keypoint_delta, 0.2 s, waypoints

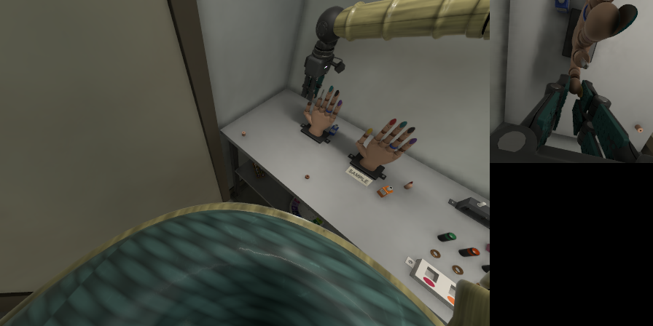R 265 437 642, 3 100 2, -77 3 -64, 16. Camera 1366, 0 83 56, 100 0 0

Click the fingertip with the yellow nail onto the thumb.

R500505500488501490513500511
